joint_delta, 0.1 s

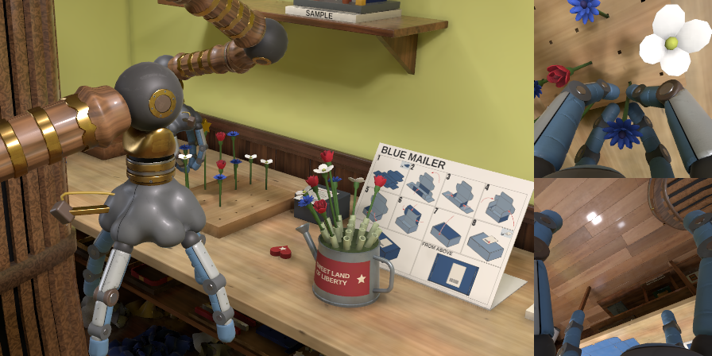R joints 66 61 -97 130 63 -103 -27, 497 -232 327, 0 0 -100, 0 100 0, 195, tips 0 -110 179, 109 0 179, 0 109 179, -109 0 179. L joints 70 61 108 90 -55 -86 -67, -145 749 127, 20 6 -98, 21 -98 -1, 21, tips 0 20 179, 20 0 179, 0 -21 179, -20 0 179. Torso joints 581. Camera 1037 -911 816, -46 82 -34, 87 49 2

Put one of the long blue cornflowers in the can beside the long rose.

R500500499500500500500500 L499499503499502504499498t500499500i498500500m500501500r502500500
